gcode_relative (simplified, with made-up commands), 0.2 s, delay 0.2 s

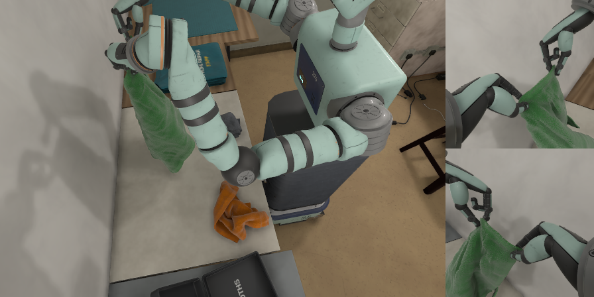R 579 -61 1292, 16 42 -89, 95 19 26, 0, tips 12 32 105, 14 44 106, 5 38 53. L 580 44 1291, 18 -39 -90, -89 33 -32, 0, tips 13 -33 103, 14 -45 104, 6 -38 53. Base. Camera 426 501 1648, -4 -51 -86, -98 17 -5

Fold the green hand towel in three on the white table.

T1 G91 G1 X6.5 Y-4.6 Z1.3 A0.2 B-0.6 C-1.9 S0.0
T2 G91 G1 X10.7 Y-5.6 Z0.4 A-0.6 B-1.0 C3.6 S0.5
